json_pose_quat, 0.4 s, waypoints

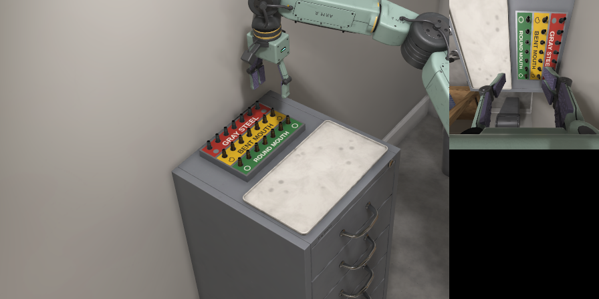R 805 -31 974, 0 0 -100, 100 2 0, 70. Base. Camera -59 950 1998, 54 -50 -68, -74 -66 -10
{"arm": {"position": [0.805, -0.031, 0.974], "rotation": [0.000, -0.700, -0.714, 0.000], "gripper": 0.070}, "base": [0.000, 0.000, 0.000]}

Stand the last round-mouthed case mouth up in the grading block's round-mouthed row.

{"done": true}
